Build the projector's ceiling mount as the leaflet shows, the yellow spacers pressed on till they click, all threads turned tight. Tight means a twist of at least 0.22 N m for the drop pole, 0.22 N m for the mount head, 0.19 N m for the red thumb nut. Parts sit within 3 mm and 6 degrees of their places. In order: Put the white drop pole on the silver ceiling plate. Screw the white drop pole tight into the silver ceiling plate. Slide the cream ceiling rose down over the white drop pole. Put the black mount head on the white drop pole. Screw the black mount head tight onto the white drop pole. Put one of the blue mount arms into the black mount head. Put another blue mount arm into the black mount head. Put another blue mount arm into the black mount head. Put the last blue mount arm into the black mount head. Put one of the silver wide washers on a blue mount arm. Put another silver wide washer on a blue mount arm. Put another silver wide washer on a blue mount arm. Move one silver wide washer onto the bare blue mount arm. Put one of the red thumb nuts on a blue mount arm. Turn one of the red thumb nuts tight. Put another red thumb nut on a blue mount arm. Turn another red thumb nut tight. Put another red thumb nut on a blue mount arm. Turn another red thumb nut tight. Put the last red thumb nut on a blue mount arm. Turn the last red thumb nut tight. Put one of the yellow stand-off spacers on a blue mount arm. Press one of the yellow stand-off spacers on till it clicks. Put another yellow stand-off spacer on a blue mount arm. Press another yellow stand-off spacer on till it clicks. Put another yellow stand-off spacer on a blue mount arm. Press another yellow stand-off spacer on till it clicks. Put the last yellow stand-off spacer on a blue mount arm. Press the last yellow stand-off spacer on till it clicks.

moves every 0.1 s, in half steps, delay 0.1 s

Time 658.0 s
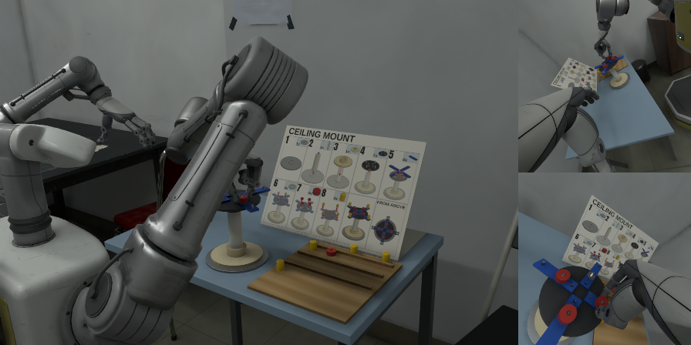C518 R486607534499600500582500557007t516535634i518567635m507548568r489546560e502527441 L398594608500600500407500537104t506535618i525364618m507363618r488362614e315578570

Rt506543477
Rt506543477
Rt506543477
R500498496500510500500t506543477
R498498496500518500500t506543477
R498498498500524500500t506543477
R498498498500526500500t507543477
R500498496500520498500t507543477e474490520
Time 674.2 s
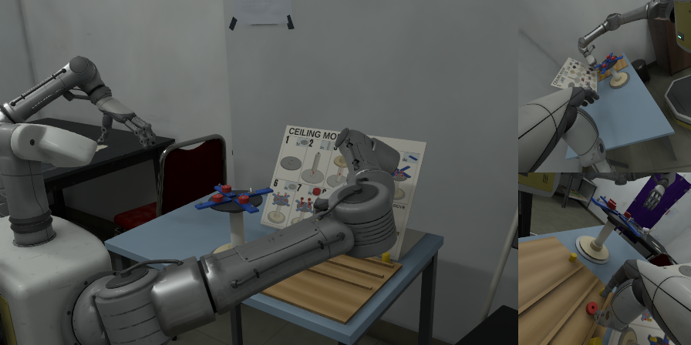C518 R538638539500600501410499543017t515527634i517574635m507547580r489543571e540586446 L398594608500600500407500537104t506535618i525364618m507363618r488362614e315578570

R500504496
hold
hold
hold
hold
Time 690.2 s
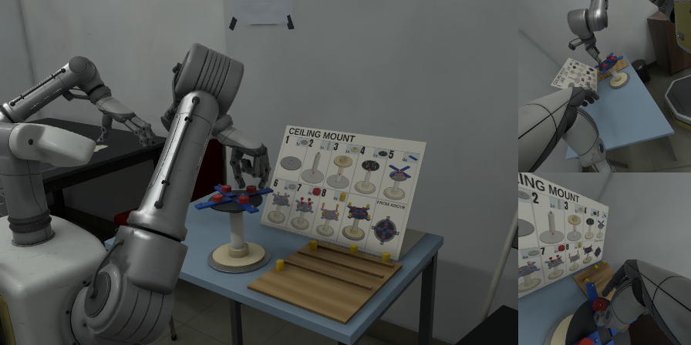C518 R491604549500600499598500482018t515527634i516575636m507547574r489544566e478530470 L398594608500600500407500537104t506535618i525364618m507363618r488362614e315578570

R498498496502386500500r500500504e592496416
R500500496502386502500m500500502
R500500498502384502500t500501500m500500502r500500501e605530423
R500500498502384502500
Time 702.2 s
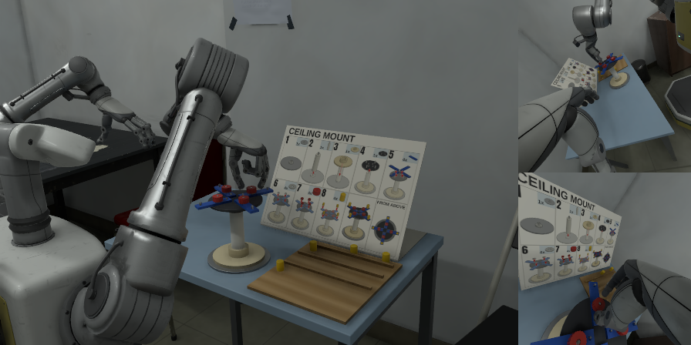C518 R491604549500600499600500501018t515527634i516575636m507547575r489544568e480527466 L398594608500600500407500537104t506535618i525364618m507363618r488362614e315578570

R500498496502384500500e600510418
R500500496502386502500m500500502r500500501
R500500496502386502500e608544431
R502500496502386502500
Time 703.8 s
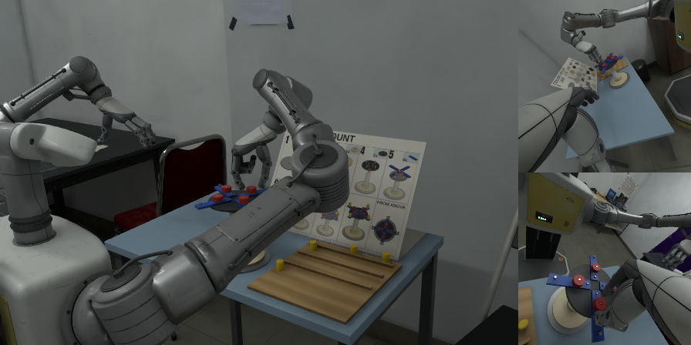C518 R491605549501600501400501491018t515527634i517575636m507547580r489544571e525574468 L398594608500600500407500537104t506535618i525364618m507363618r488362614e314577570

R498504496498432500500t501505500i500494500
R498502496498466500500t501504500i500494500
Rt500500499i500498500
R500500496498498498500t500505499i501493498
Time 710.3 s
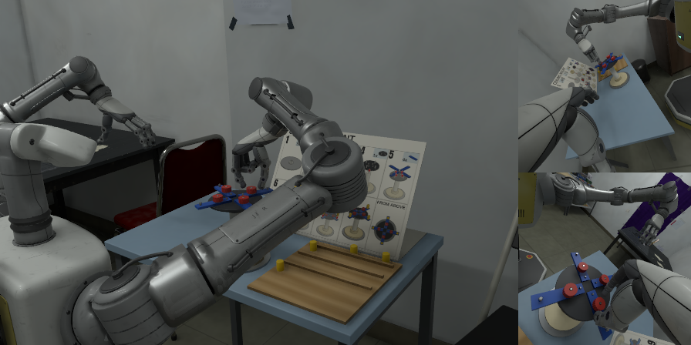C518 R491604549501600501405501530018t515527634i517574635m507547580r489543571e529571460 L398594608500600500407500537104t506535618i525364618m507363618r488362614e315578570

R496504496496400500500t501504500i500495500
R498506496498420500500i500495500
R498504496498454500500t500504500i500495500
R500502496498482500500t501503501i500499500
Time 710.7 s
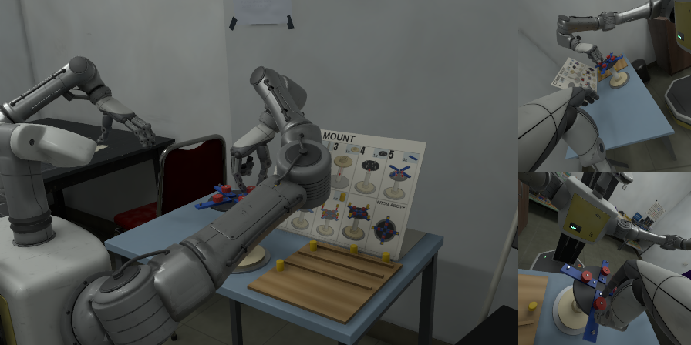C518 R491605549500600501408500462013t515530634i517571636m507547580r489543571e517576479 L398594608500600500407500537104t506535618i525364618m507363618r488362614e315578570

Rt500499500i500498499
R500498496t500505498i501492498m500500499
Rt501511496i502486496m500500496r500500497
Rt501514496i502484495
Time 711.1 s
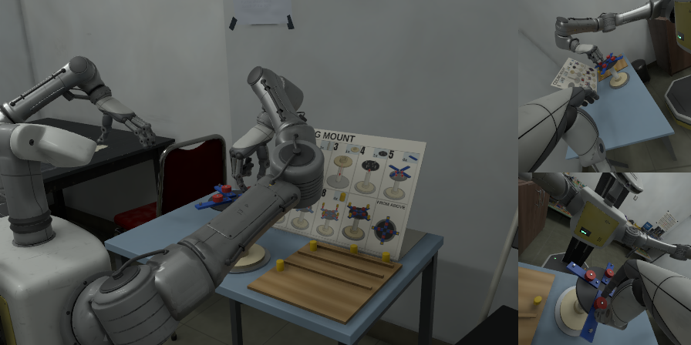C518 R491606549500600501411500455011t515531634i517570635m507547580r489543571e515577481 L398594608500600500407500537104t506535618i525364618m507363618r488362614e315578570

R500498496500504500500t501514496m500500497r500500497
R500498496500528500500t501514496i502485495m500500497r500500497e516494481
R500498496500558500500t500511497i502487496m500500497r500500497
R503498494500586500500t501510498i502489497m500500497r500500497
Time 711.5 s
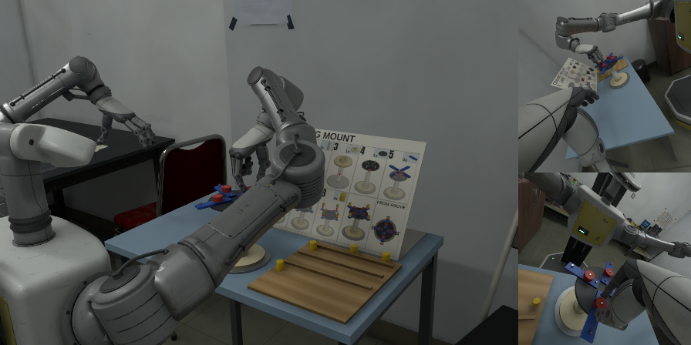C518 R491606549500600500406500466009t516532634i516568635m507548575r489543566e519576476 L398594608500600499407500537104t506535618i525364618m507363618r488362614e315578570

R503498494502606500500t501512497i502488496m500500497r500501497e567482405
R500498496502614500500t501513497i502486496m500500497r500501497
R500498496502614502500t501514496i502484495m500500497e542454393
R500498496504614502500t501513496m500500497r500501498
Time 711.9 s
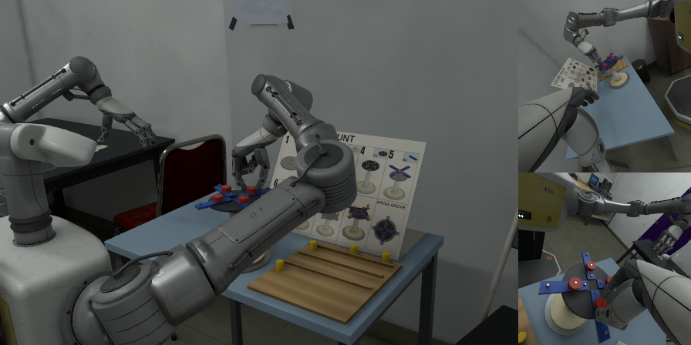C518 R491606549502600499404502529010t516532634i517568635m507548571r489544563e528572461 L398594608500600500407500537104t506535618i525364618m507363618r488362614e315578570

R501498494504614500500t501514496m500501497
R501498494504612500500t501514496r500502499e480412428
R499498494504610502500t501513496
R499498494504608502500t501514496
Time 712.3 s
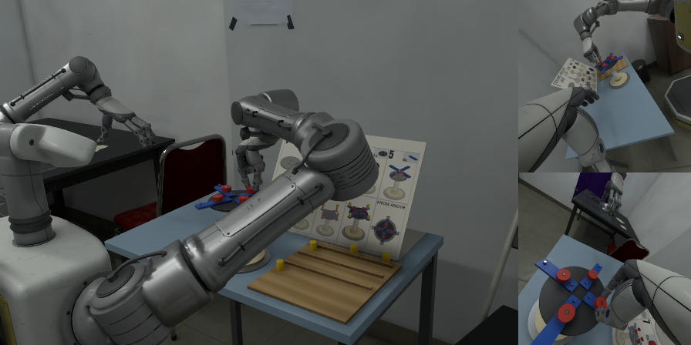C518 R491606549501600499454502589010t516533634i516568635m507549568r489545561e529557444 L398594608500600499407500537104t506535618i525364618m507363618r488362614e315578570

R498498496502608500500t501513496e440422501
R498498496502610498500t501513496
R498498496502614498500t500513496e420438545
R498498498502614498500t500513496
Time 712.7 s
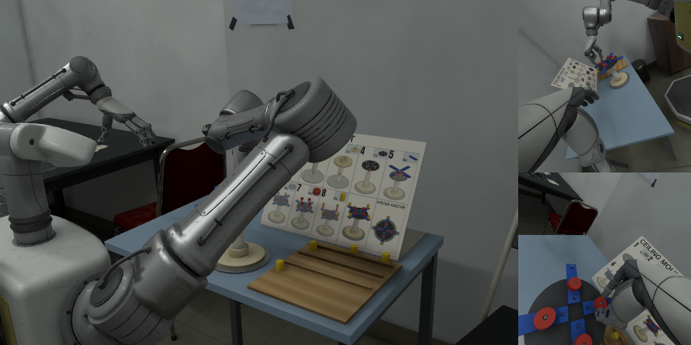C518 R491606549499600499529501596010t516533634i516568635m507549567r489546561e518541442 L398594608500600500407500537104t506535618i525364618m507363618r488362614e315577570

R498498498500614498500t500513496e401454576
R498498498500614498500t500513496
R498498496500614498500t500514496e396480587
R500498496498614498500t500514496
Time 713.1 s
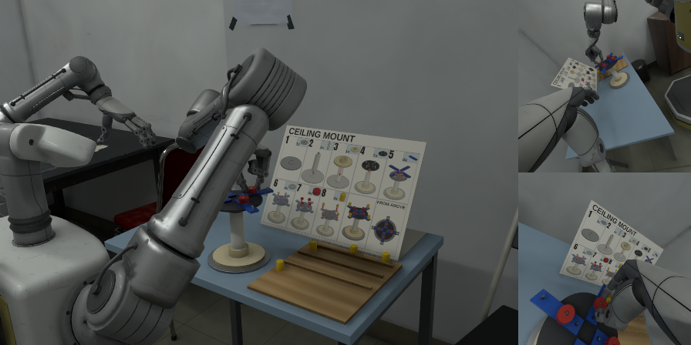C518 R491606549499600501589501545010t516532634i517567635m507549567r489546561e500531455 L398594608500600500407500537104t506535618i525364618m507363618r488362614e315578570

R500496496498616498500t500514496i502486496
R498498498498616498500t500514496e418528591
R498498498498614498500t500514496
R498498498498600498500t500514496e429540576
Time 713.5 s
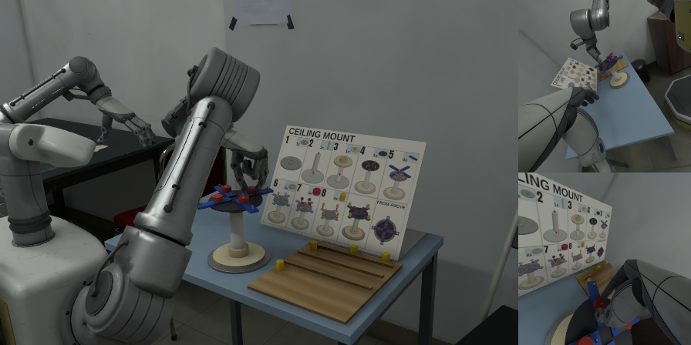C518 R491606549499600501594501466009t516532634i517566635m507549567r489546561e482533471 L398594608500600500407500537104t506535618i525364618m507363618r488362614e315578570

R498498496498584500500t501512497i502489497e442540563
R496496496498554500500t500505499i500496499
R498496496498524500500t500499500i499500500
R498496496i499500500
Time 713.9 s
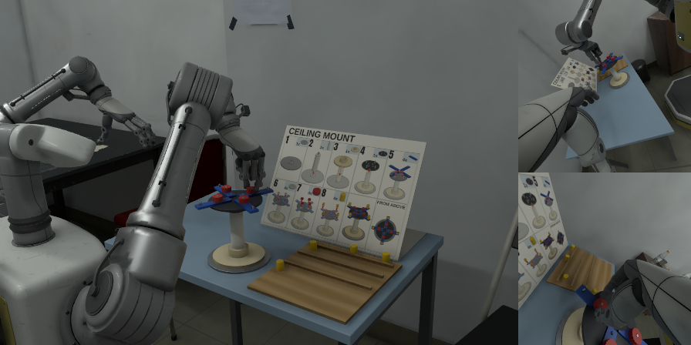C518 R491605549500600500560501420010t516532634i518567635m507549567r489546561e472539482 L398594608500600500407500537104t506535618i525364618m507363618r488362614e315578570

R498496496500500500500i500500499
R498496498500478500500t500499500i500501500
R500496498500448500500t500498500i500502500
R500494496502420500500t500497500i500503500e518458451
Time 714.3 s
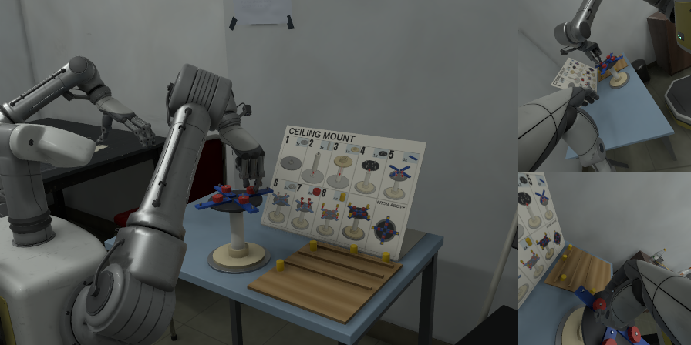C518 R491605549500600500562500422012t515530634i517569635m507549567r489546561e472538482 L398594608500600500407500537104t506535618i525364618m507363618r488362614e315578570

R501496494502402500500t500499500
R501498494502392500500t500499500i500503500m500499505r500498505
R500500496500388500500m500498508r500497507
R500500498502386500500m500499509r500498507e579484421
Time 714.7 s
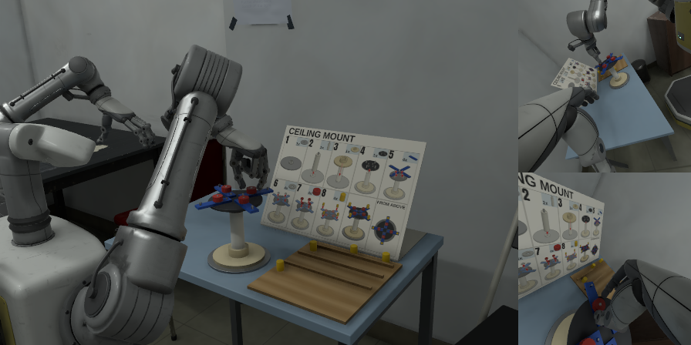C518 R491605549500600500597500475016t515528634i517572635m507548569r489546562e479529469 L398594608500600500407500537104t506535618i525364618m507363618r488362614e315578570

R498500498502388500500m500498505r500499505
R498498496502388502500m500499503r500500503
R500500496502388502500i499500500m500500502r500500502e605532427
R502500496502388502500m500501502
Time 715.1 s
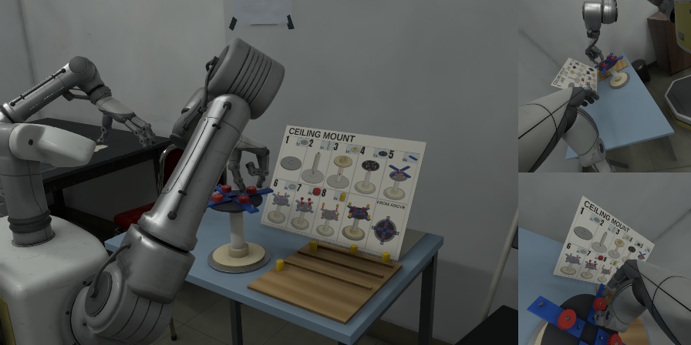C518 R491605549500600499579500561016t515528634i517574636m507546578r489543570e502530449 L398594608500600500407500537104t506535618i525364618m507363618r488362614e315578570

R500500496502390502500r500500501
R502500496502390502500m500501502e584562459
R504500498502392502500
R502498500502394502500e580596501
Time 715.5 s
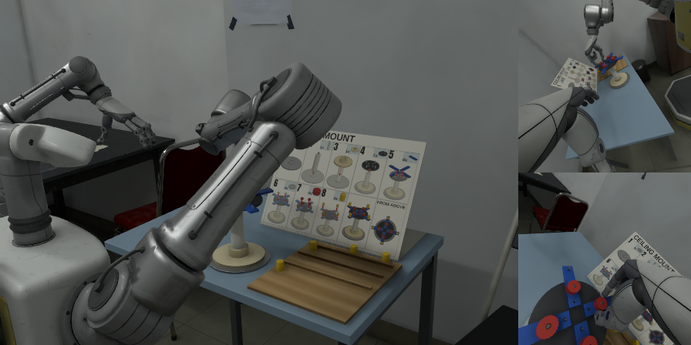C518 R491605549501600499512501599016t515528634i516574636m507547580r489543571e519542440 L398594608500600500407500537104t506535618i525364618m507363618r488362614e315578570

R502498498500394502500
R504502498500392502500
R502504498500390504500
R500506498498398504500
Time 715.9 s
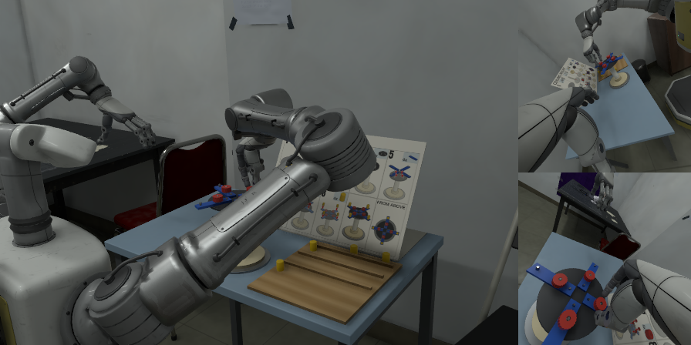C518 R491605549502600500448501586017t515528634i516574636m507547580r489543571e529557444 L398594608500600500407500537104t506535618i525364618m507363618r488362614e315578570

R500506498498412504500e493560578
R498504496498442502500
R498500496500472502500
R500500496
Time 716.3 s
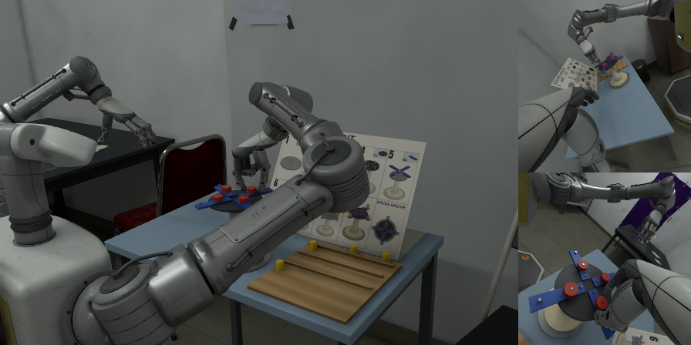C518 R491606549500600501409500541017t515528634i516574636m507547580r489543571e530570457 L398594608500600500407500537104t506535618i525364618m507363618r488362614e315578570

hold
hold
hold
hold
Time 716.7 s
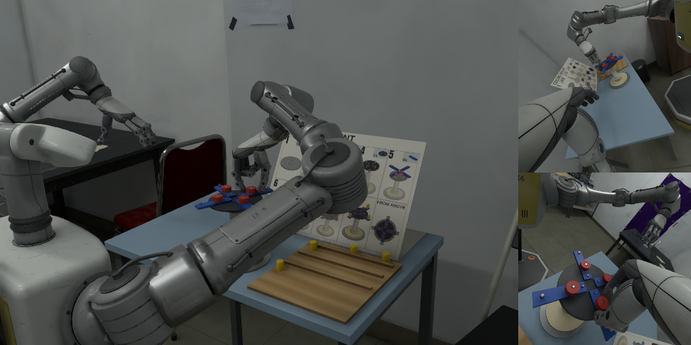C518 R491607549500600501407500538017t515528634i516574636m507547580r489543571e530571458 L398594608500600500407500537104t506535618i525364618m507363618r488362614e315578570

hold
Rt500501501i500497500
Rt500504501i500494500
Rt501504500
Rt501506500i501494500
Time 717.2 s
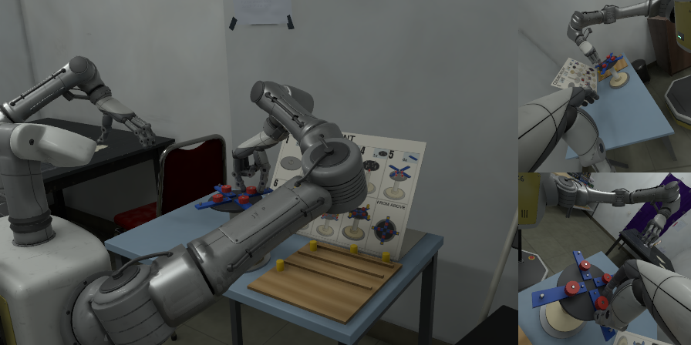C518 R491607549500600500407500538012t515530635i516570636m507547580r489543571e530571458 L398594608500600500407500537104t506535618i525364618m507363618r488362614e315578570

Rt501505500i500499500
Rt501510497i502489496m500500499
Rt503527489i505472488m500500497r500500497
Rt505541479i508458477m500500496
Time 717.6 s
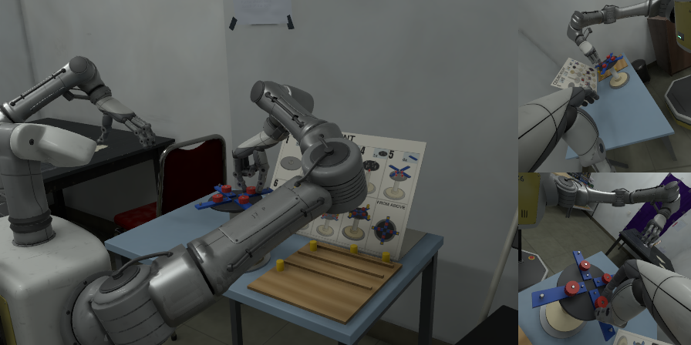C518 R491607549500600500407500538009t516533634i517568635m507547580r489543571e530571458 L398594608500600500407500537104t506535618i525364618m507363618r488362614e315578570

Rt505543477i508457475r500500497
Rt506542478i508457475m500500497r500500497
Rt505541478m500500497r500500497
Rt505541478i509456475m500500497r500500497
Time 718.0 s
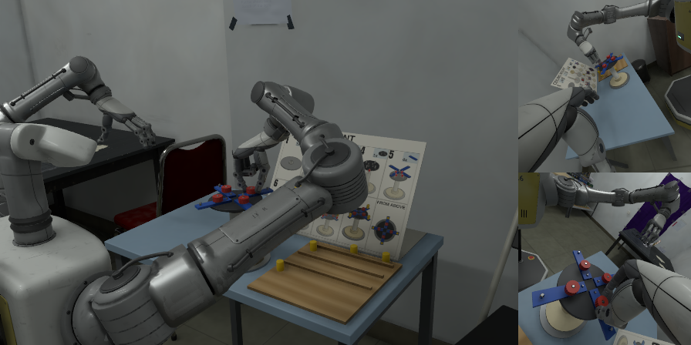C518 R491607549500600501408499538006t516535633i516568635m507547575r489543566e530571458 L398594608500600500407500537104t506535618i525364618m507363618r488362614e315578570

Rt505541478m500500497r500501497
Rt505541478m500500497r500501497
Rt505541479m500500497r500501497
Rt505541479m500500497r500501498
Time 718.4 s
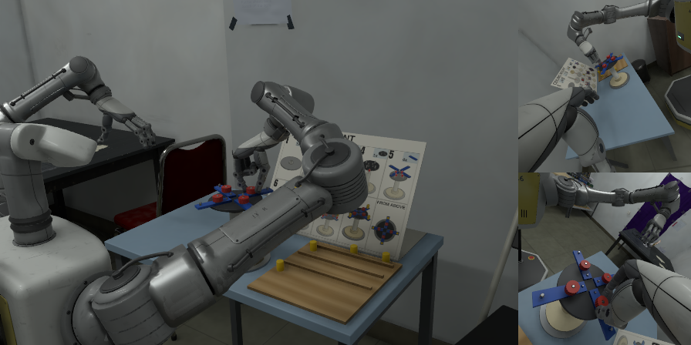C518 R491607549500600501408499538006t516535633i517568635m507547571r489544563e530571458 L398594608500600500407500537104t506535618i525364618m507363618r488362614e315578570

Rt505541478m500501497
Rt505541478r500502499
Rt505541478
Rt505541478
R498498496500502500500t505541478
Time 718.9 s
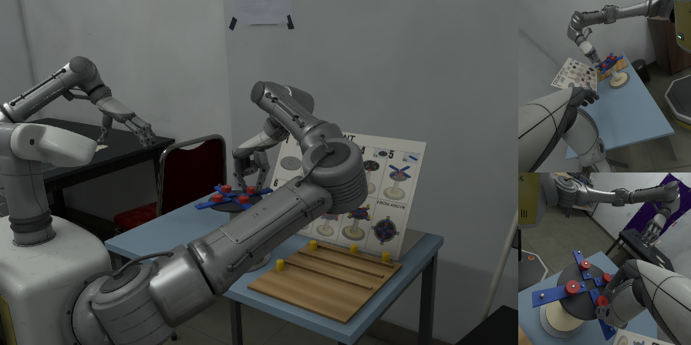C518 R491607549500600501408499538007t516535633i517568635m507548568r489547560e530571458 L398594608500600500407500537104t506535618i525364618m507363618r488362614e315578570

R498498496500508500500t505541479
R498498496500516500500t505541479
R498498496500524498500t505541478
R498498496500528498500t505541478
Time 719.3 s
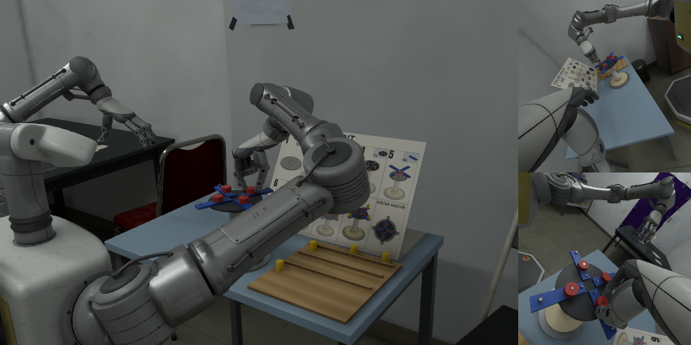C518 R491607549500600500411499545007t516535634i517568635m507548568r489547560e530570456 L398594608500600500407500537104t506535618i525364618m507363618r488362614e314578570

R498498496500526500500t505541478
R498498496500522500500t505541478
R500498496500514500500t505541478
Rt505541478
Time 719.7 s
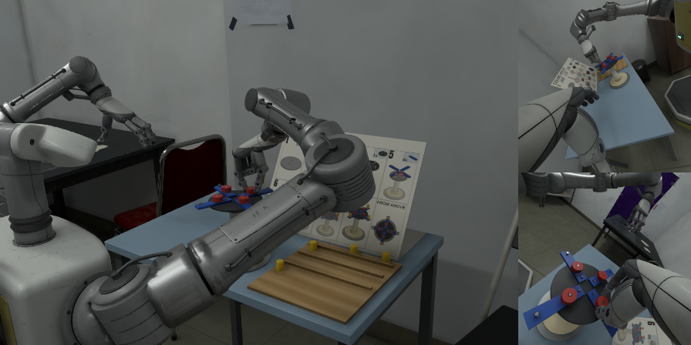C518 R491607549500600500419500559007t516535633i518567635m507548568r489547560e531568452 L398594608500600500407500537104t506535618i525364618m507363618r488362614e314578570

Rt505541478
Rt505541478
Rt505541478
Rt505541478
Rt505541478
Rt505541478
R498498496500504500500t505541478
R498498496500512500500t505541478
R500496496500518500500t505541478
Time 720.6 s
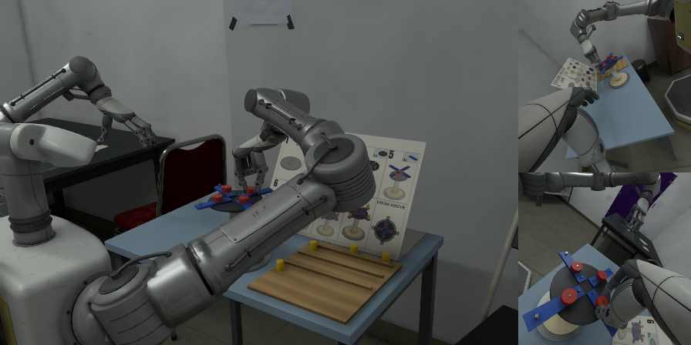C518 R491607549500600500420500560007t516535633i518567635m507548568r489547560e531567451 L398594608500600500407500537104t506535618i525364618m507363618r488362614e315578570

R500496496500522500500t505541478
R500498496502522500500t505541478e497482486
R500498496502514500500t505541478
Rt506541478
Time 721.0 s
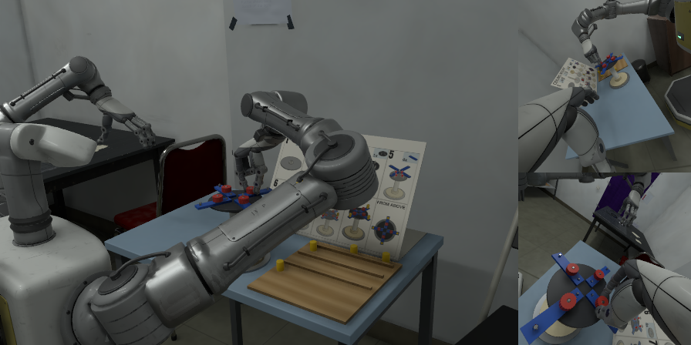C518 R491607549500600500430500571007t516535633i518567635m507548568r489547560e531564448 L398594608500600500407500537104t506535618i525364618m507363618r488362614e315578570

R500498498t506541478
Rt506541479
Rt506541479
Rt506541478
Rt506541478
Rt506541478
R500498498500504500500t506541478
R500498498500512500500t506541478
R500496496500520500500t506541478
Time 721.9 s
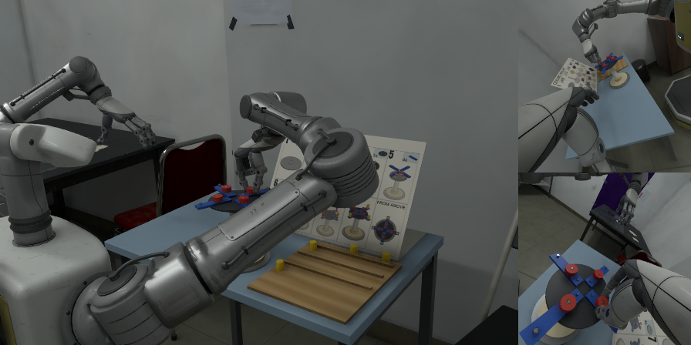C518 R491607549500600500430500572007t516535633i518567635m507548568r489547560e531564448 L398594608500600500407500537104t506535618i525364618m507363618r488362614e315578570

R500496496500524500500t506541478
R498498498500520498500t506541478
R498498496500514498500t506541478
Rt506541479
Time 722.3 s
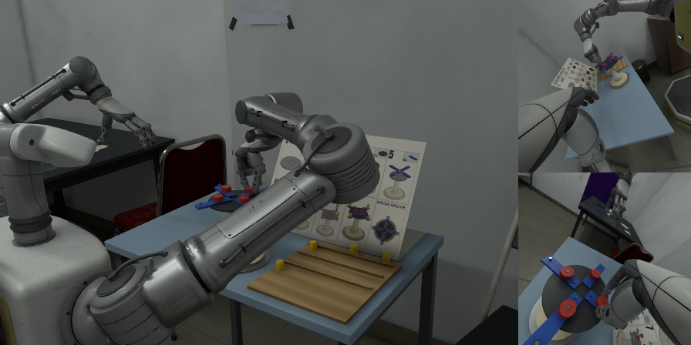C518 R491607549500600500441500580007t516535633i518567635m507548568r489547560e531561445 L398594608500600500407500537104t506535618i525364618m507363618r488362614e315578570

Rt507541479
Rt507541478
Rt507541478
Rt507541478
Rt507541479
Rt507541479
R500498498500504500500t507541478
R500498498500512500500t507541478
R500496496500518500500t507541478
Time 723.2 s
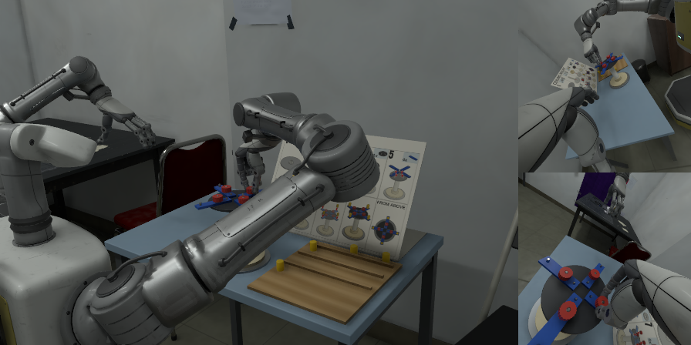C518 R491607549500600500443500582007t516535633i518567635m507548568r489547560e531560445 L398594608500600500407500537104t506535618i525364618m507363618r488362614e315578570

R500496496500522500500t507541478
R500498498502522500500t507541479e491478491
R500498498502516500500t507541478
Rt507542478i508458476
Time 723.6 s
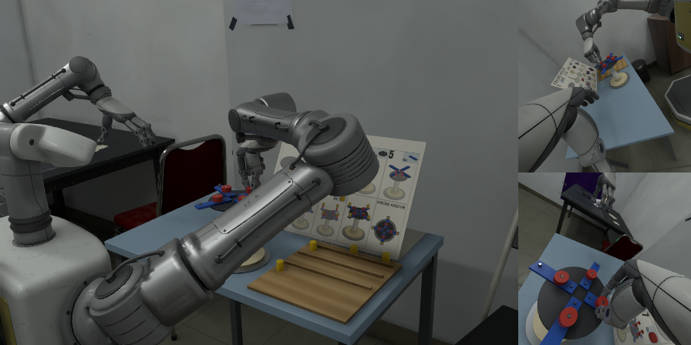C518 R491607549500600500455500589007t516535634i518567635m507548568r489547560e529557443 L398594608500600500407500537104t506535618i525364618m507363618r488362614e315578570

Rt507542478
Rt508542478
Rt507542478
Rt507542478
Rt507542478
Rt507542478
R500498496500504500500
R500498496500512500500
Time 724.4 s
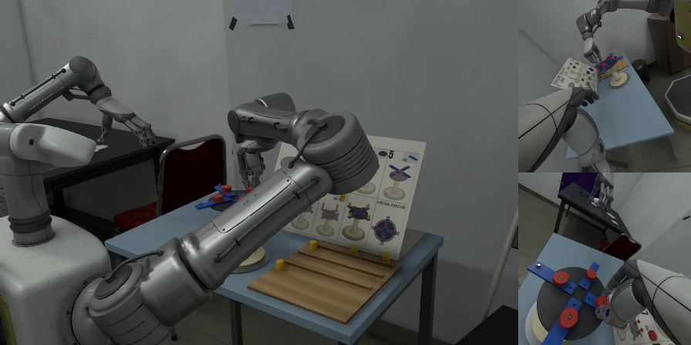C518 R491607549500600500456500590007t516535634i518567635m507548568r489547560e529556442 L398594608500600500407500537104t506535618i525364618m507363618r488362614e315578570

R500496498500520500500
R500496498500524500500
R500498496500522500500
hold
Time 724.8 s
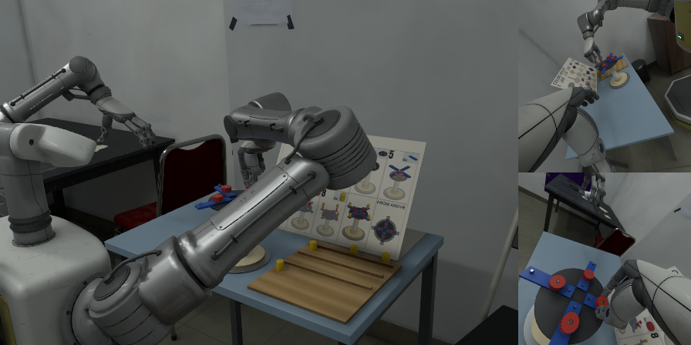C518 R491607549500600500467500594007t516535634i518567635m507548568r489547560e528554441 L398594608500600500407500537104t506535618i525364618m507363618r488362614e315578570

hold
R500496498500504500500
hold
hold
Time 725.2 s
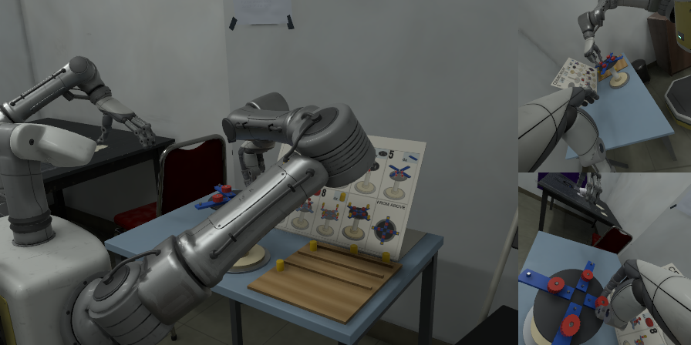C518 R491607549500600500470500595007t516535634i518567635m507548568r489547560e527552441 L398594608500600500407500537104t506535618i525364618m507363618r488362614e315578570

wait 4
R500496498502512498500
R500496498502520498500
R500496498500524500500
R502496498500524500500
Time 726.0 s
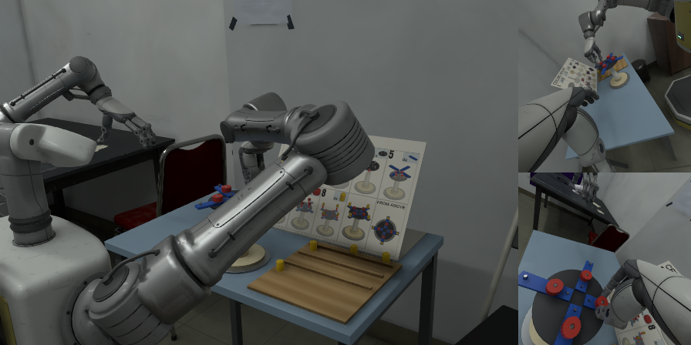C518 R491607549500600500475500597007t516535634i518567635m507548568r489547560e526551440 L398594608500600500407500537104t506535618i525364618m507363618r488362614e315578570

R500496498500516500500e486482501
hold
hold
hold
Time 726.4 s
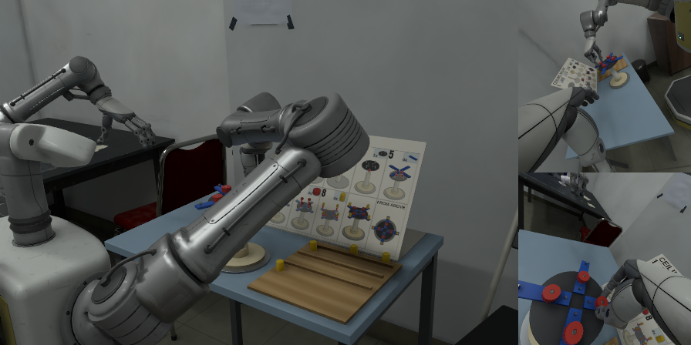C518 R491607549500600500485500599007t516534634i518567635m507548568r489547560e524548440 L398594608500600500407500537104t506535618i525364618m507363618r488362614e315578570

hold
R500496498500512500500
R500496498500522500500
R500496498500526498500
R500496498500524498500
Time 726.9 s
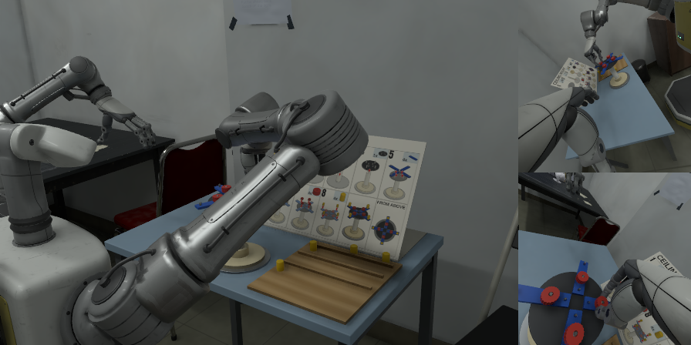C518 R491607549500600500491500600007t516534634i518567635m507548568r489547560e523547440 L398594608500600500407500537104t506535618i525364618m507363618r488362614e315578570

R500496498500516500500
hold
R500496496
hold
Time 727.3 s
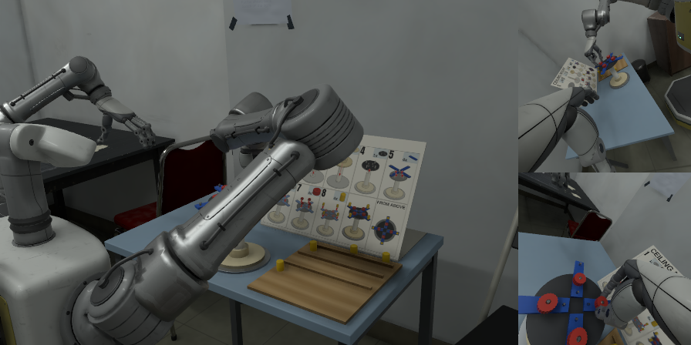C518 R491607549500600500501500600007t516534634i518567635m507548568r489547560e522545440 L398594608500600500407500537104t506535618i525364618m507363618r488362614e315578570

hold
R500496498500512500500
R500496498500522500500
R500496496500526500500
R500496496502524498500
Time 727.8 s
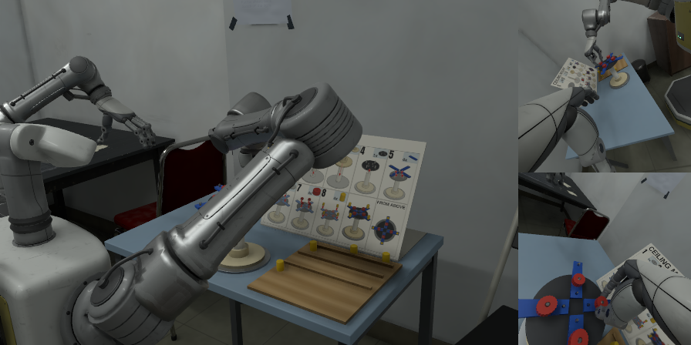C518 R491607549500600500507500600007t516534634i518567635m507548568r489547560e521544440 L398594608500600500407500537104t506535618i525364618m507363618r488362614e315578570

R500496498502516498500
R500496498500508500500t510543477i508459477
hold
hold
